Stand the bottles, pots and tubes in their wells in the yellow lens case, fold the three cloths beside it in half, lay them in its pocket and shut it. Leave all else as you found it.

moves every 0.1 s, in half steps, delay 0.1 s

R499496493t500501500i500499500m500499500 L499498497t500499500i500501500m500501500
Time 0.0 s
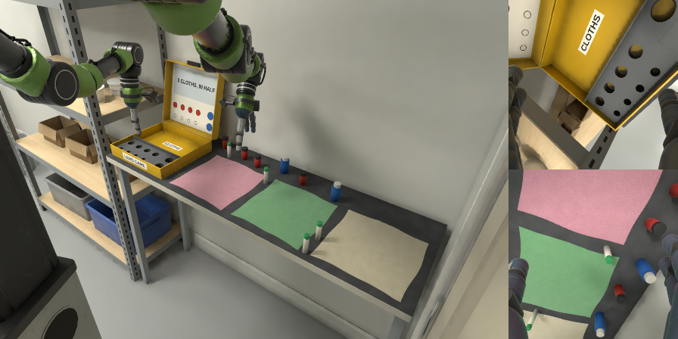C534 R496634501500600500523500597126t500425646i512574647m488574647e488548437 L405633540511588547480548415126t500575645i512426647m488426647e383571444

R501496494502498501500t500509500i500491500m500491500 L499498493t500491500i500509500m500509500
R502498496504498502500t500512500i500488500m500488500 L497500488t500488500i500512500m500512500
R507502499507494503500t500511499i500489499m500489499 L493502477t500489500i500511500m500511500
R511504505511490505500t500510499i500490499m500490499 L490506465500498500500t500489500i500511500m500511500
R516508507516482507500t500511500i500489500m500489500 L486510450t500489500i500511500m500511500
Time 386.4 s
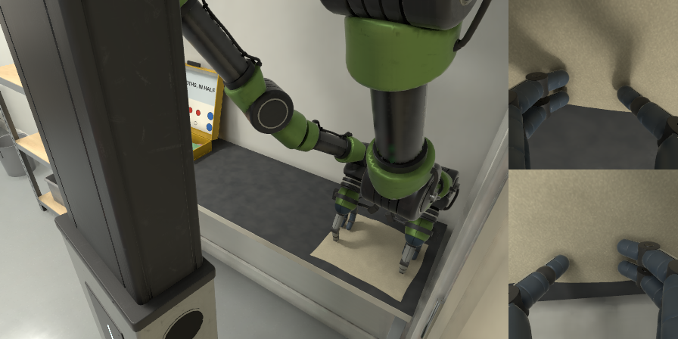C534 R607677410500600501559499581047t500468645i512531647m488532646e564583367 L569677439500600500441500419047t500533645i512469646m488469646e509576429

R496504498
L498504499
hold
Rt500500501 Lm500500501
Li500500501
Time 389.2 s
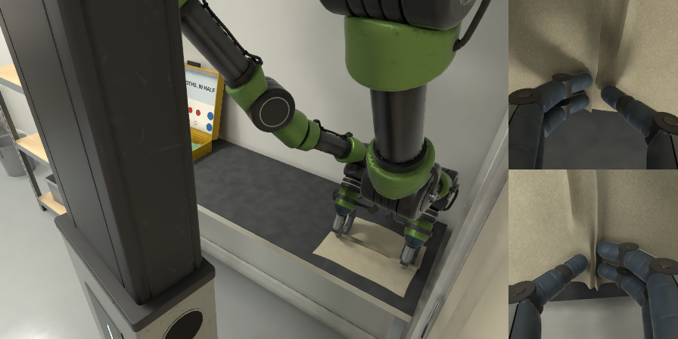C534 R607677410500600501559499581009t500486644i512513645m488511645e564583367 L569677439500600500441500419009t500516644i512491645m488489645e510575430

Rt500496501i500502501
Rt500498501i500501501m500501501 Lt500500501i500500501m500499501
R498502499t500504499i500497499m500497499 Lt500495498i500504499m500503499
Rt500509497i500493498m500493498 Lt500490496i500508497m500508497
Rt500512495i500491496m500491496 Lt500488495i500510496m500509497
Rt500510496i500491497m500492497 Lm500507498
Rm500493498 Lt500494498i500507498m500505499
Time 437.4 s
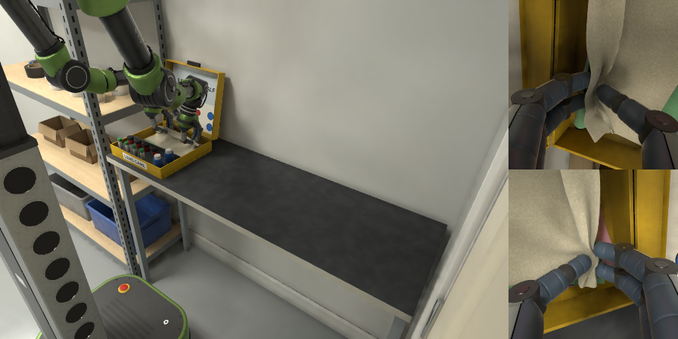C534 R442669560505593535558469575008t500486644i512512646m488511646e435582473 L411668582532594515447531421010t500514645i512488647m488487646e355589518

Rt500497500m500504500
Ri500501500
hold
L500498500
hold
R501496498
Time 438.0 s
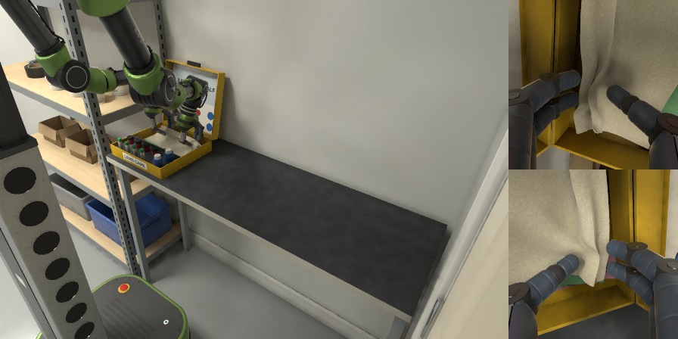C534 R442669560505593535558469575026t500478645i512521647m488521646e435582473 L411668582532594515447531421026t500522645i512479647m488479646e355589518

L499496497
R501492498 L499494497
R499490497 L499490497503500499500
R499488497503500499500 L499488497
R499486497503500497500 L499486497505500498500
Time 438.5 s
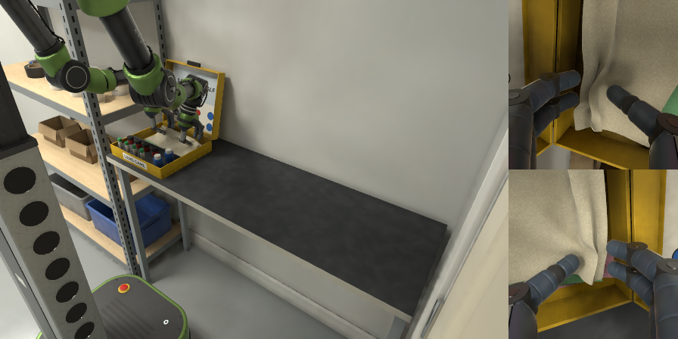C534 R442668560505593535558469575026t500478645i512521647m488521646e435583473 L411667583532593515447531421026t500522645i512479647m488479646e355589518

R499488497 L499486497
R500488496503500497500 L500488496503500497500
R500486496503500497500 L500486496503500497500
R500484496505500498500 L500484496503500497500
R497478497506502496500 L499478497506500496500
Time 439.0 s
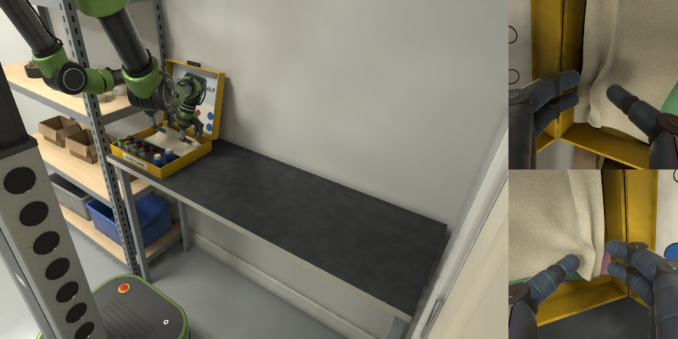C534 R442665560506593537557466575026t500478645i512521647m488521646e434584470 L411665582534592518447534422026t500522645i512479647m488479646e354590516

R497476497506502496500 L499474497506500496500
R496474494507502494500 L498472495507500494500
R494472493507500494500 L495472491507498494500
R492472488507500494500 L492472488507498494500
R490472484509500495500 L491472487510498493500
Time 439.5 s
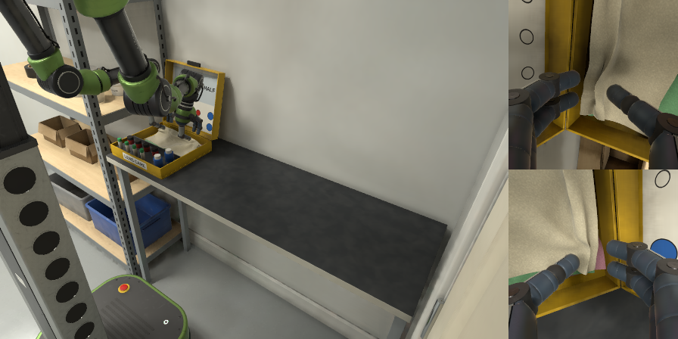C534 R442661559509591541557461572026t500478645i512521647m488521646e433586465 L410660582537590522449539423026t500522645i512479647m488479646e351592512

R489472482510500493500 L488472483510500493500
R489472482510502493500 L487472481510500493500
R489474482510502493500 L487474481507500494500
R490476484 L490476484507500494500
R492482488506500496500 L492482488
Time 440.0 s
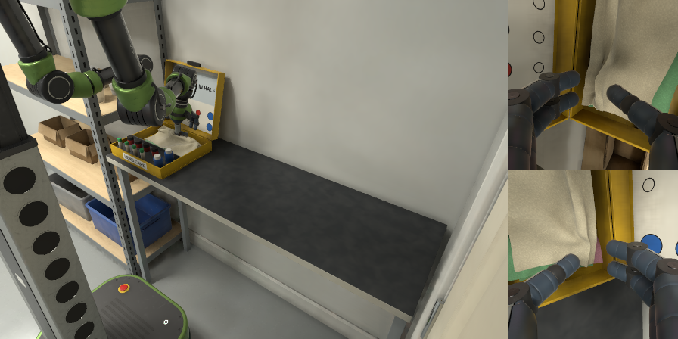C534 R440655556514587547555454569026t500478645i512521647m488521646e431590458 L408654579540587527451546426026t500522645i512479647m488479646e347594505

R494486493 L495488491503500497500
hold
hold
hold
Lt500501500i500499500m500499500
R501498494 L500494496503500499500t500510500i500490500m500491500
